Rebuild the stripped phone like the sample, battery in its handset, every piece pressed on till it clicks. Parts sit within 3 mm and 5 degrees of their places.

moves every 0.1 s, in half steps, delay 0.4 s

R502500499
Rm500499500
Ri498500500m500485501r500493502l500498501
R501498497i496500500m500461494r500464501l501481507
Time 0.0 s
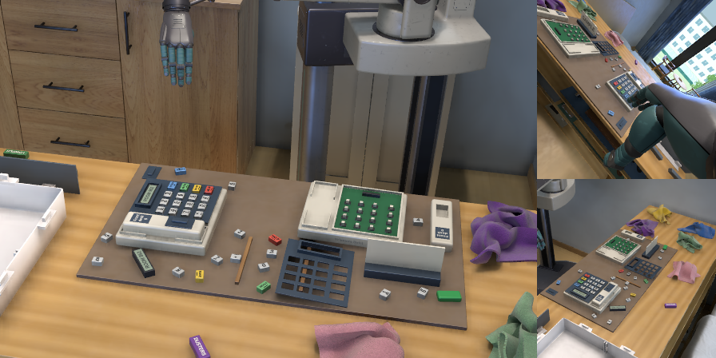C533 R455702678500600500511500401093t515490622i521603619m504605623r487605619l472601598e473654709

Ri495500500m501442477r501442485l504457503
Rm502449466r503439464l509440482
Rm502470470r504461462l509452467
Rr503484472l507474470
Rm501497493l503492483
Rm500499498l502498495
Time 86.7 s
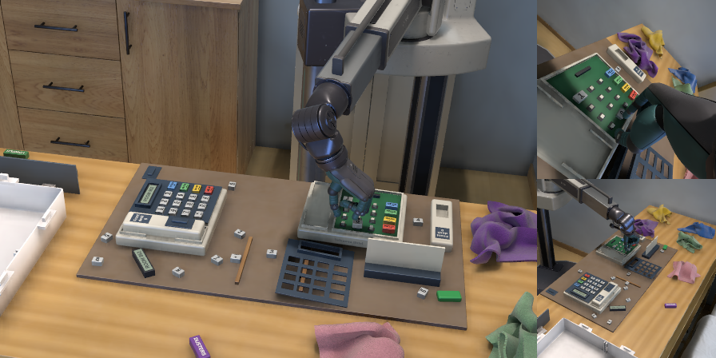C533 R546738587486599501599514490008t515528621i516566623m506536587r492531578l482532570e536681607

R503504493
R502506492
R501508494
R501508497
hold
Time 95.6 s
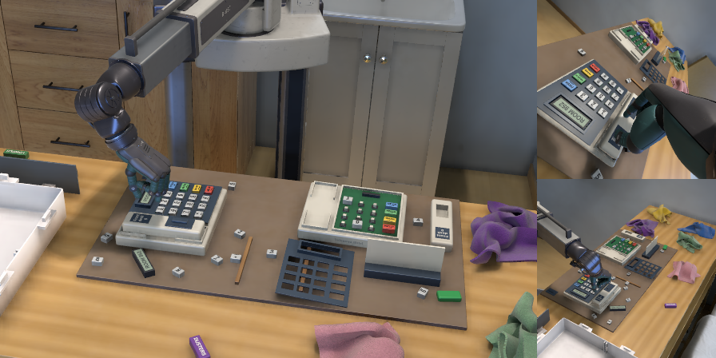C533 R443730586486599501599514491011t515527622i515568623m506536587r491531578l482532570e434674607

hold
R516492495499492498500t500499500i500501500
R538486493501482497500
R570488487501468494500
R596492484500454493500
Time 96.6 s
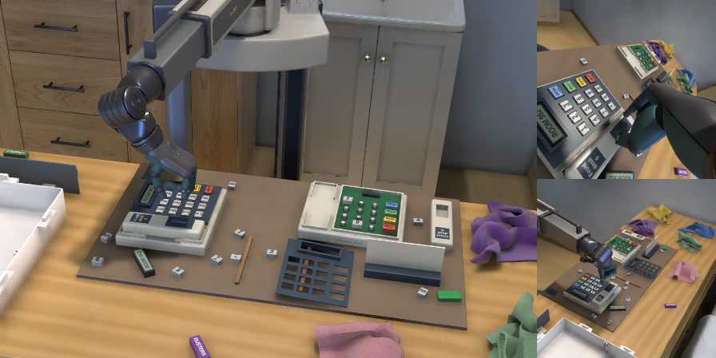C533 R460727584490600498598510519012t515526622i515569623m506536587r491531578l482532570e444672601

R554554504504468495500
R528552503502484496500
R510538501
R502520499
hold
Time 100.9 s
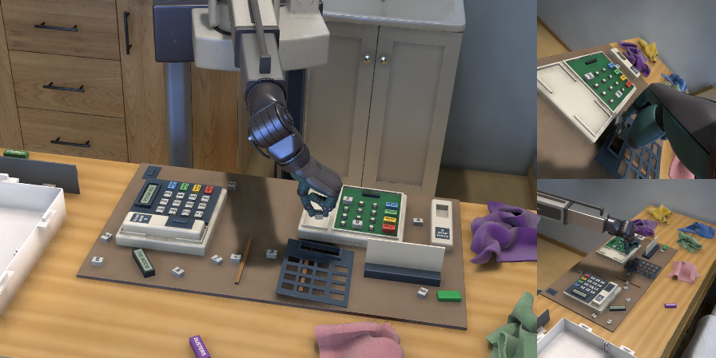C533 R533733580496600501600504491000t515536621i516562622m507531572r492528566l483530557e502679601

R543500523500578500500
R529502531500578500500
R520504542501578502500
R512504552501578502500
R505506561501576502500
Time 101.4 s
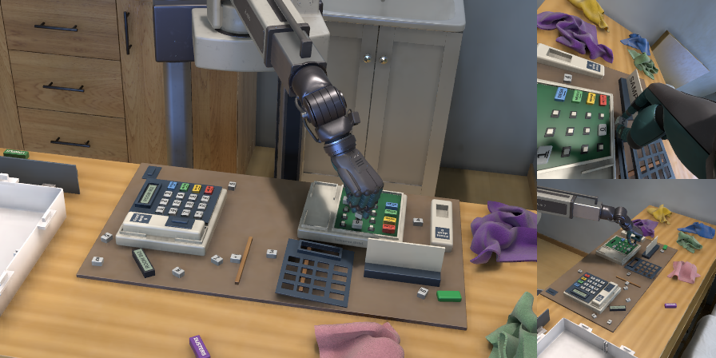C533 R553732581496600505568506427000t515536621i516562622m507532570r492529565l483531557e524678619

R498510565501572502500
R492514562503562501500
R491516553503548501500
R493520538503532501500
R495522522501520502500
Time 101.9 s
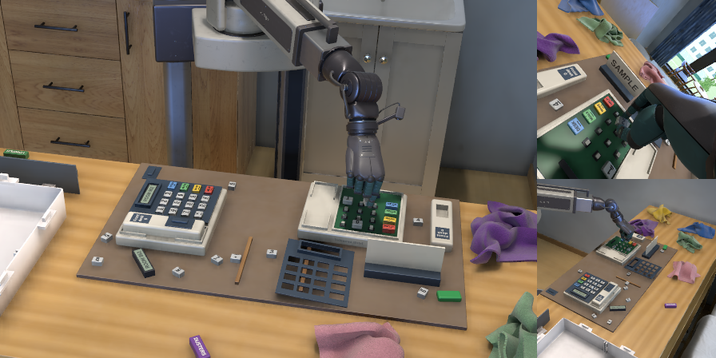C533 R557733595500600507503507400000t515536621i516562622m507532570r492529565l483531557e540678639

R496516509
hold
R497500499502500499500
hold
hold
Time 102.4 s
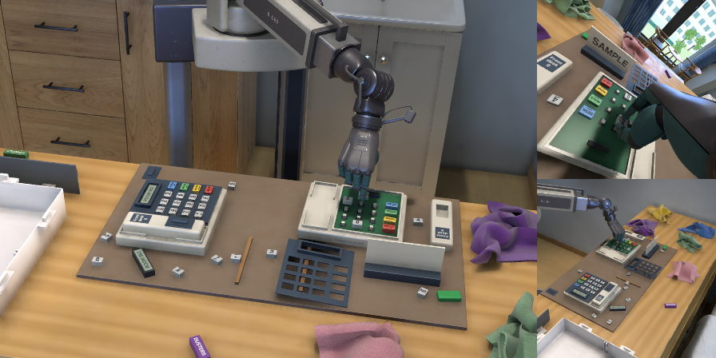C533 R556738606503600507469508405000t515536621i516562622m507532570r492529565l483531557e546681650

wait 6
R496502500
R495504503500504500500
R495506503
R497510502
R497512499
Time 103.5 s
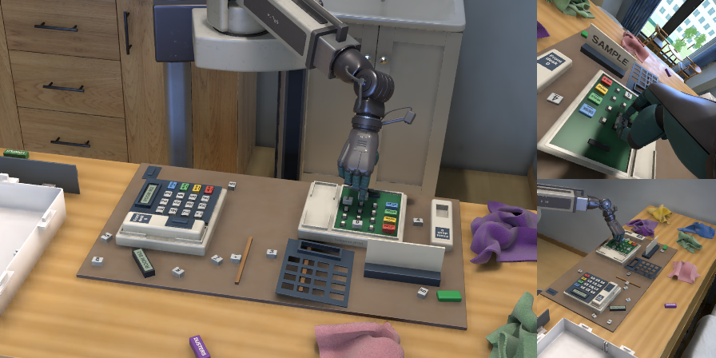C533 R556738607503600508469508405000t515536621i516562622m507532570r492529565l483531557e546682651

R499510498t502511497r499500498
R498508497
R497508499
R497506499
R499506498
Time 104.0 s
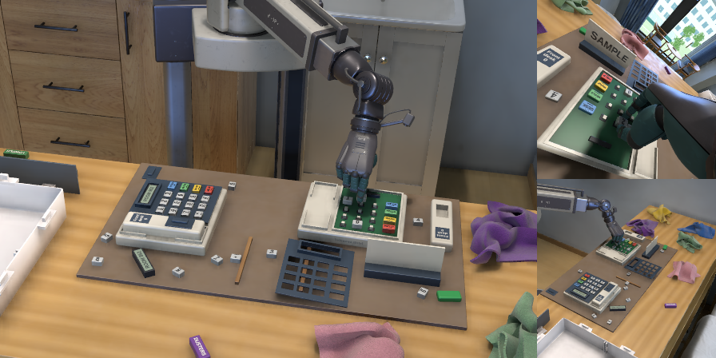C533 R556740607503600508467508406000t515536621i516562622m507532570r492529565l483531557e546683651

hold
R498502497
hold
hold
R497500499500496500500
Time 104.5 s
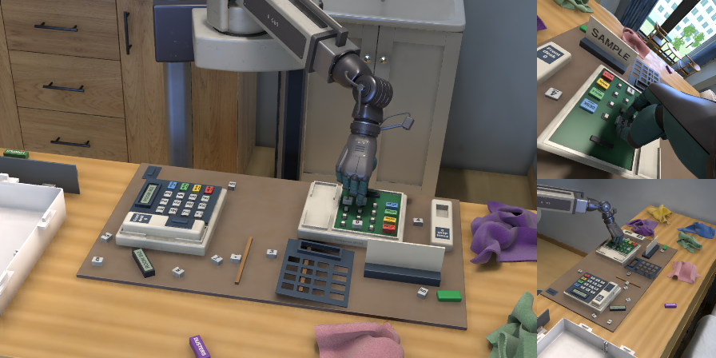C533 R556742607503600508468508406000t516536622i516562622m507532570r492529564l483531557e546685651

R497500499500494500500t501509497i501492498
Rt500503499i500497499r500500499l501500500
R498500497500498500500t500499500i500501500r501500500l501500500
Rr499500500l500500501
Rt500499500i500501500r499500500l500500501
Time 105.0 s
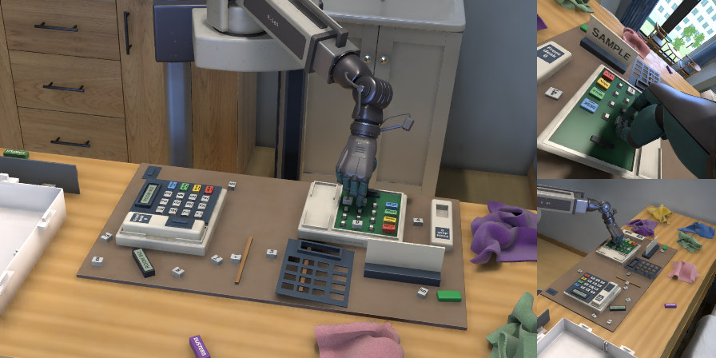C533 R556743607503600508469508405000t516535622i516561622m507532570r492529564l483531557e546685651

R499500498i500501500
Rt500498499i500503500
Rt500497499r500500499
Rt500498500
R498500497t499496500i499502500m500500506r500501504l500499504
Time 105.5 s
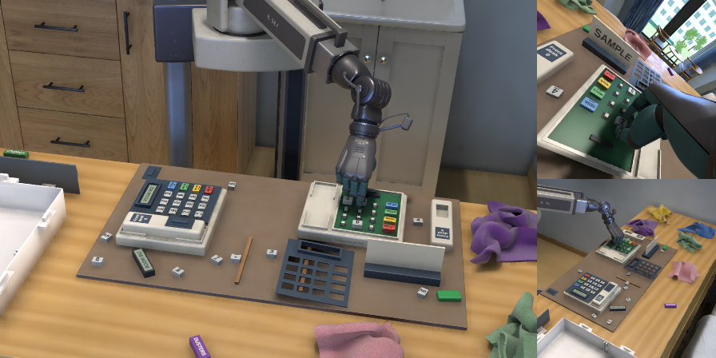C533 R555743607502600508471508405000t516533622i516563622m507532570r492529565l483531557e545685651

Rt499494501i499505501m500500508r500501506l500500505
R498496497t499495500i499504501m500502511l500501509
R499492498i499504501m500503508l500501505
R498480501502500499500i499504500m500502505r500501503
R500472507503500498500t500502500i500501500m500501503r500501503l500500505
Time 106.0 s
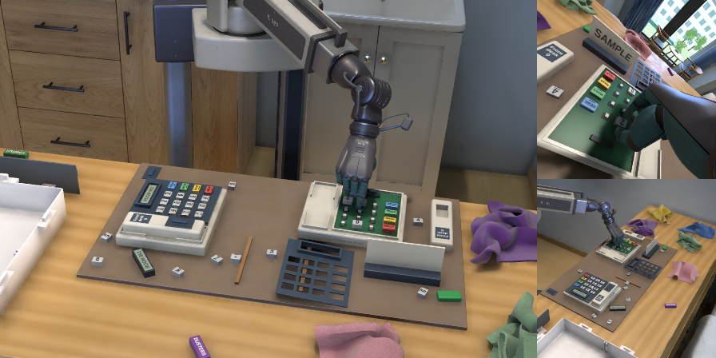C533 R555743607502600508471508405004t516530622i516566622m507532571r492529566l483531558e545685651

R502480522508500497500i500499500m500501503
R506494532508500497500i500498500m500501503r500501503
R505502523506500498500m499501503r499501503l500501502
R500502507
Rm500501501l500501502
